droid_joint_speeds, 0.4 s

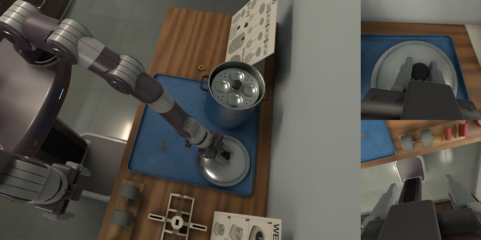R joints 2 -4 24 121 0 39 -2, 333 -197 341, 0 0 -100, 0 -100 0, 94. L joints -10 87 12 44 0 -15 0, 725 66 69, 77 -14 -62, -18 -98 0, 35. Torso joints 833. Base. Camera 606 -194 971, -10 37 -92, 97 24 0

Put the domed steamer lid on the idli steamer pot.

[0.00, -0.01, 0.00, 0.01, 0.00, 0.00, 0.00, 0.00, 0.00, -0.23, 0.08, 0.18, -0.01, -0.03, 0.00, 0.74, 0.000, 0.000, 0.000, 0.000]
